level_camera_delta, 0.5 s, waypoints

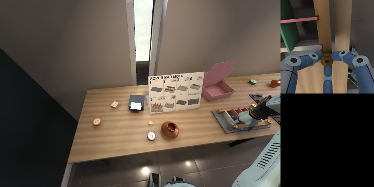R 643 674 282, 0 100 0, -47 0 -88, 21, tips 0 -19 147, 16 9 146, -15 10 146. Base. Head 8 50. Camera 746, 0 77 64, 100 0 0

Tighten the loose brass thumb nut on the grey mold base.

R499500500500417500522t500489500i510506500m490505500 B500499500 E501500
